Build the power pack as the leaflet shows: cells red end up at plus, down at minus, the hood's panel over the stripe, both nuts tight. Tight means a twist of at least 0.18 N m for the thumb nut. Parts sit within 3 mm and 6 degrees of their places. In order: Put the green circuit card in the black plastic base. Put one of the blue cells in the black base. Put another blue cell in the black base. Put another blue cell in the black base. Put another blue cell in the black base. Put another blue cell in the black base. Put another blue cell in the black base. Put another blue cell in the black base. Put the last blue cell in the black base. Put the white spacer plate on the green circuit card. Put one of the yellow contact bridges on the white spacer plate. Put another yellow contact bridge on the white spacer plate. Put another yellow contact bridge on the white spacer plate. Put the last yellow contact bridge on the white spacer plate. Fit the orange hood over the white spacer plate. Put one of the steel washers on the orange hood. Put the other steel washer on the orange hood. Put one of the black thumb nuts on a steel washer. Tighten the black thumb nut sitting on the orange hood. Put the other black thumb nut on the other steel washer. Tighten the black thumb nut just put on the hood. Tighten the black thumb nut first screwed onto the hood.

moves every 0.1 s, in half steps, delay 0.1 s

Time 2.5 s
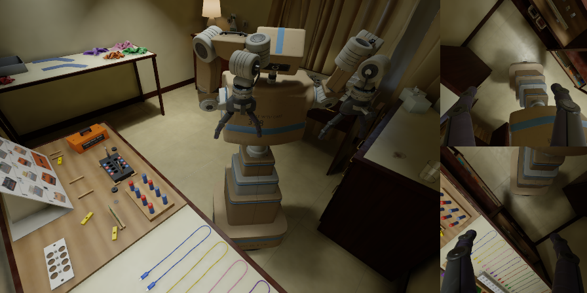C539 R530609392500600500599500514126t500426646i500574647e500550441 L622612403500600500401500486126t500575646i500426647e637552455

B504505543
B503504535
B502503529
B502502520
B501501510
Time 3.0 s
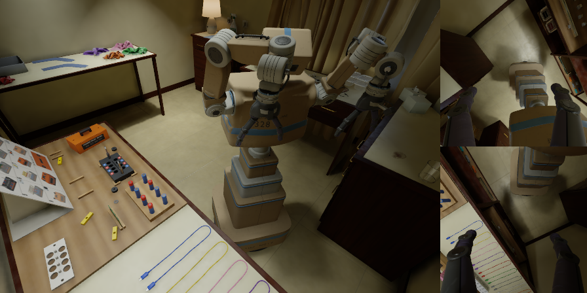C539 R543609388500600500597500525126t500426646i500574647e509550433 L633612408500600500403500475126t500575646i500426647e642552463

hold
hold
hold
hold
hold
hold
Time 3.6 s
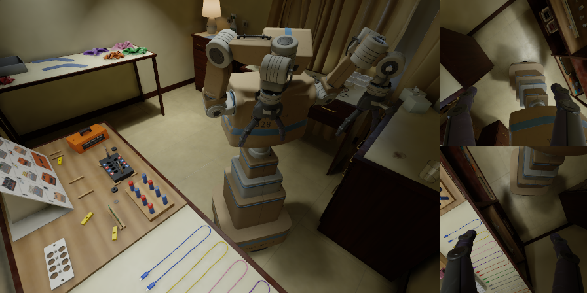C539 R543610388500600500597500525126t500426646i500574647e509550432 L633612408500600500403500475126t500575646i500426647e642552463

R502502504502498498500
R506508504506492494500
R512514503511486491500
R518520503515482485500
R522524506520478479500
R524526508524474474500
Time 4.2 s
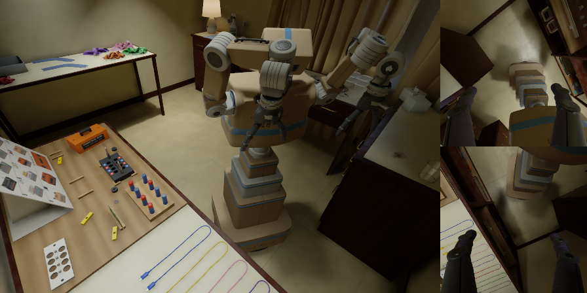C539 R547614389510599513592486537126t500426646i500574647e505553425 L633612408500600500403500475126t500575646i500426647e642552463

R524528508526470468500
R526528506529466460500e461554429
R524526506530466452500e455566425
R520524501530468446500
R512520499529472438500
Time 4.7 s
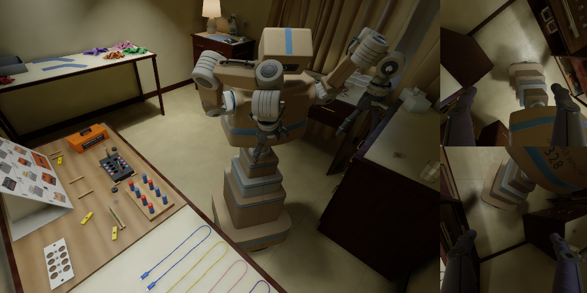C539 R554621390536582544564444552126t500426646i500574647e495567408 L633612408500600500403500475126t500575646i500426647e643552463

R503514492525476434500
R489512483519484429500
R474514474516490423500
R454516465510500420500e419622478
R437518457504510422500
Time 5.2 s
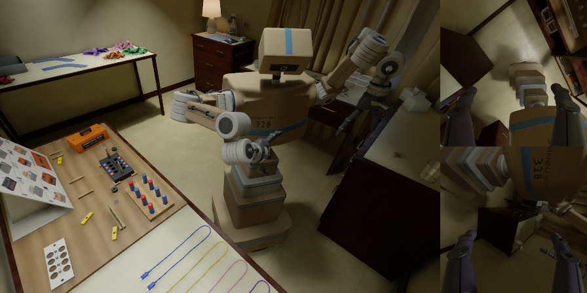C539 R550625385569537562507411546126t500426646i500574647e474595397 L633612408500600500403500475126t500575646i500426647e643552464

R417526454497520426500
R393532454489528431500
R373538459480536440500
R360542470473544452500
R349542483467548463500
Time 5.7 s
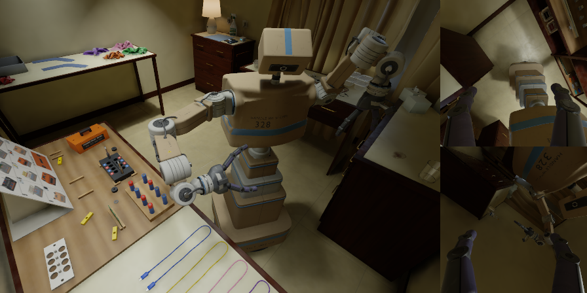C539 R525632373591498542472423558126t500426646i500574647e450620409 L632612408500600500403500475126t500575646i500426647e643552464

R336538500462550475500
R334528516457548489500
R342514529452544503500
R351498539451538512500
R364482548450530522500e468450582
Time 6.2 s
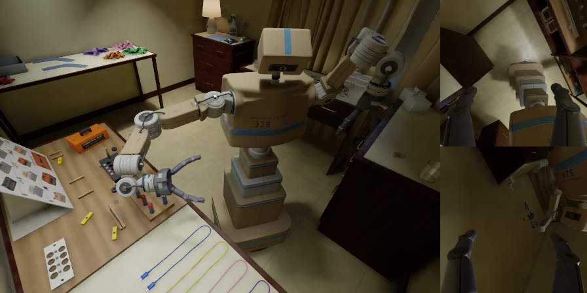C539 R482639373600494502496457590126t500426646i500574647e434619435 L632612408500600500403500475126t500575646i500426647e643552464

R382478550457524535500e481432571
R386492550472524548500e492416560
R386522554500528558500e503410546
R381552562525534564500e514412529
R370558577537536571500e523410518
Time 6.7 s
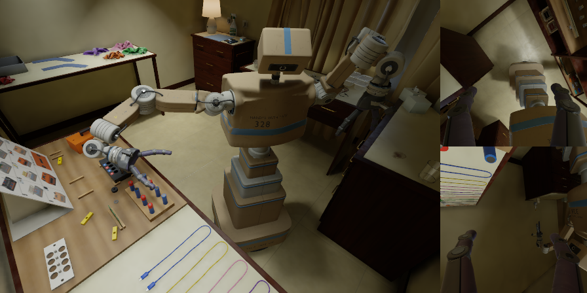C539 R449642385592532476531482594126t500426646i500574647e432598450 L632612408500600500403500475126t500575646i500426647e643552463

R371544589541532569500e530418504
R377520597543526567500e535422492
R387496596541520565500e539428485
R393476594537516565500e540438479
R395464593535512565500e538450477
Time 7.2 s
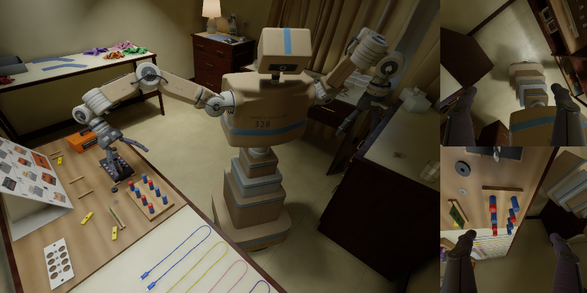C539 R411649410542588480566485574126t500426646i500574647e441578450 L633612408500600500403500475126t500575646i500426647e643552463

R402458585530506560500e530464478
R415458572526502552500e521476481
R436464557521502538500e513486485
R457474541514502525500e507494488
R476486526509500515500
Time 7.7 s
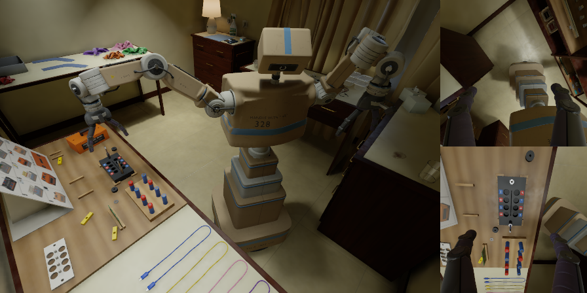C539 R391640425505600497570499571126t500426646i500574647e446571447 L633612408500600500403500475126t500575646i500426647e643552463

R491492515
hold
R502498504
hold
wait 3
R506496504
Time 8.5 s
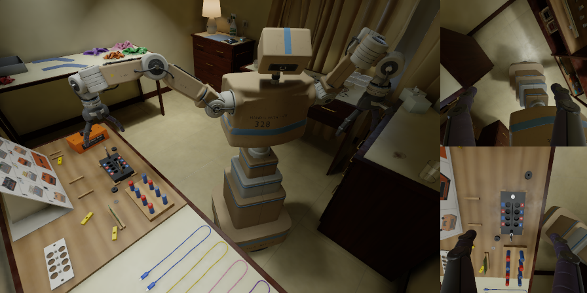C539 R388639428501600500570500571126t500426646i500574647e447571446 L632612408500600500403500475126t500575646i500426647e643552463

hold
R504494504500500502500
R502496502
hold
R504494494t500509500i500491500
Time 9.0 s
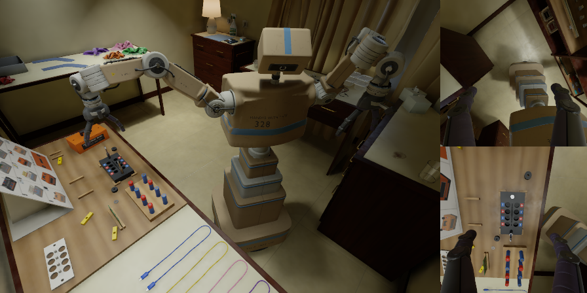C539 R389638428500600500570500571126t500426646i500574647e447570447 L633612408500600500403500475126t500575646i500426647e643552463

R510482475500502500500t500512500i500488500
R518482449500506500500t500511500i500489500
R525506426500508500500t500508499i500490499
R530532414500508500500t500507500i500489500
R531542410498508500500t500506500i500489500
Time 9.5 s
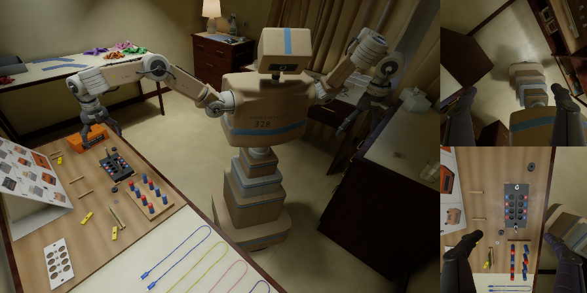C539 R393638415500600501573500568103t500440646i500559647e449572438 L633612408500600500403500475126t500575646i500426647e643552463

R528542412498508500500t500506500i500488500
R531542410498508500500t500507500i500489500
R531542408498508500500t500507500i500489500
R531542410498508500500t500508500i500488500
R531542408498510500500t500508500i500488500
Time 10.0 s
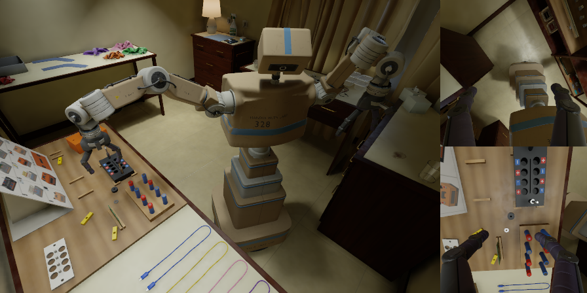C539 R401651390500600501578499562076t500450646i500543647e450580424 L632612408500600500403500475126t500575646i500426647e643552463

R529542410496510500500t500508500i500488500
R529542410496508500500t500508500i500488500
R528544414496508500500t500508500i500488500
R525542428498508500500t500511500i500487500
R518538451t500512500i500494500
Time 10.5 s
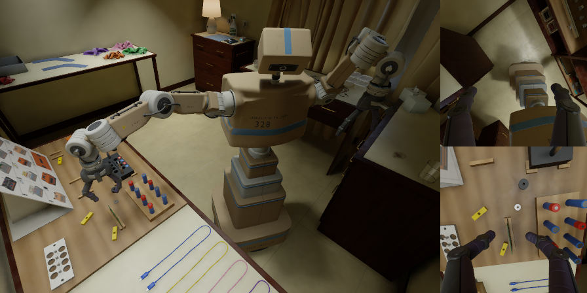C539 R408663366500600501583499556047t500462646i500525647e456596408 L632612408500600500403500475126t500575646i500426647e643552463

R510528475496502500500t500512500i500494500
R505512492t500512500e498508500
R502500500t500502499i500494498e500500502
Rt500510496i500483493
Rt500502499i500497499
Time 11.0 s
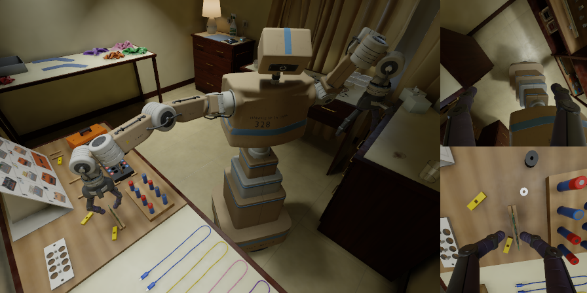C539 R410669361500600500584500554023t500476646i500517646e456599407 L632612408500600500403500475126t500575646i500426647e643552464

Rt500512497i500488496
Rt500516495i500482492
Rt500500502i500508503
hold
R504494504
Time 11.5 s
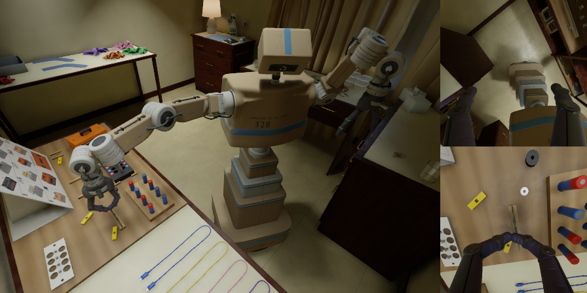C539 R410669361500600500584500554002t500487644i500506643e456599407 L632612408500600500403500475126t500575646i500426647e643552463

hold
hold
R504496506
hold
hold
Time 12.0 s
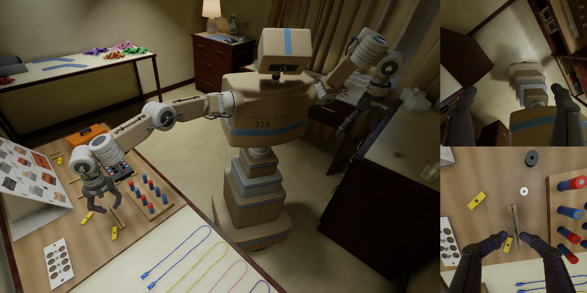C539 R410668361500600500584500554019t500482646i500518647e456599407 L632612408500600500403500475126t500575646i500426647e643552463

R506500504500490502500
R510504505500480502500
R512504505500474500500
R510506505500472500500
R508518505500480500500
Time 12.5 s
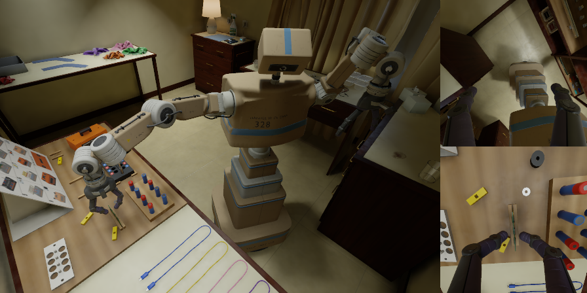C539 R411670361500600500575500566019t500482646i500518647e456596408 L633612408500600500403500475126t500575646i500426647e643552463

R506532504
R504530504
R502518504
R502506504
hold
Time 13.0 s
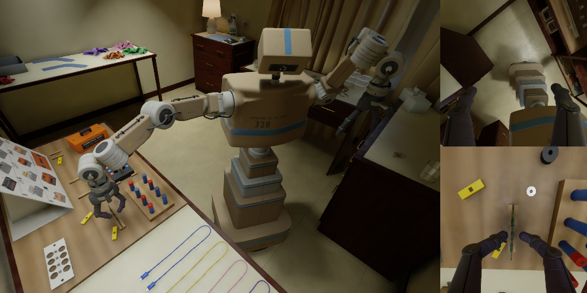C539 R412677361500600500571500571019t500482646i500518647e455598408 L632612408500600500403500475126t500575646i500426647e643552463

hold
Rt500504500i500496500
Rt500505500i500495500
Rt500505500i500495500
Rt500505500i500494500
Rt500505500i500494500
